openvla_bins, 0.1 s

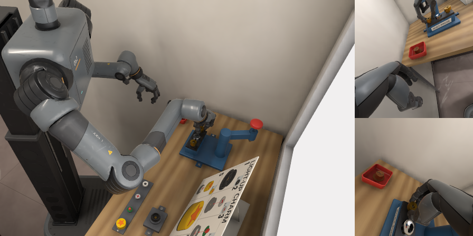R 100 44 1172, -6 70 71, 62 -53 57, 17, tips 15 30 123, 25 64 125, 6 62 124, -13 40 61. L -146 -89 1325, -17 70 69, -98 -7 -17, 40, tips 17 -18 123, 26 -75 124, 6 -75 125, -13 -40 67. Base. Camera 932, 6 -70 -71

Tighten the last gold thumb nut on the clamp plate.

128 128 128 125 160 161 5 128 128 128 128 128 128 128 128 128 128 128 127 128 128 128 128 128 128 108 128 128 128 128 128 128 128 128 128 128 128 128 128 128 128
